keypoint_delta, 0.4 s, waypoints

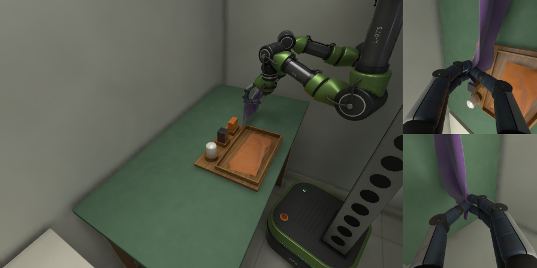R 296 491 1041, -50 79 34, -67 -61 43, 0, tips 0 -8 147, 12 5 148, -12 4 147. L 191 490 876, -50 80 33, 67 61 -43, 0, tips 0 9 146, 12 -4 148, -12 -5 147. Base. Camera 1467, -3 61 79, 100 5 0

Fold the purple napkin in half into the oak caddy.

R429499388501501497501502498t500510495i500491496m500494498 L432501387500499498500499498t500493498i500508497m500505498 B500500500
